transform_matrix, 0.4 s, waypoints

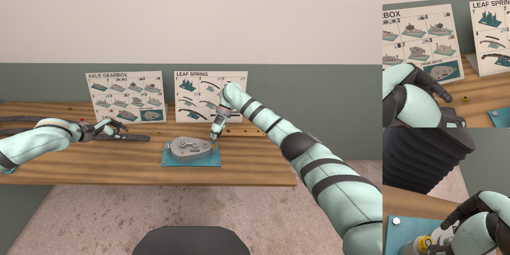R 492 -111 125, -3 -4 -100, -77 64 -1, 15, tips 13 20 104, 13 59 105, 5 36 62. L 468 267 191, 11 -64 -76, -99 -17 -1, 13, tips 13 -21 105, 13 -58 105, 5 -36 62. Base. Head 0 41. Camera 123 2 588, 69 0 -73, 0 -100 0
right matrix: -0.638 -0.770 -0.025 0.492 -0.769 0.638 -0.041 -0.111 0.047 -0.006 -0.999 0.125; gripper: 0.015; thumb: 0.013 0.020 0.104; index: 0.013 0.059 0.105; middle: 0.005 0.036 0.062
left matrix: 0.125 -0.986 0.113 0.468 -0.753 -0.169 -0.636 0.267 0.646 -0.005 -0.764 0.191; gripper: 0.013; thumb: 0.013 -0.021 0.105; index: 0.013 -0.058 0.105; middle: 0.005 -0.036 0.062
base: 0.000 0.000 0.000
head: 0.001 0.722

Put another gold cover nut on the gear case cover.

right matrix: -0.889 -0.436 -0.141 0.487 -0.431 0.900 -0.069 -0.131 0.157 -0.001 -0.988 0.140; thumb: 0.013 0.021 0.104; index: 0.012 0.059 0.105; middle: 0.005 0.036 0.063
left matrix: 0.131 -0.985 0.114 0.468 -0.759 -0.173 -0.627 0.267 0.637 -0.004 -0.771 0.191; gripper: 0.014; middle: 0.005 -0.037 0.062
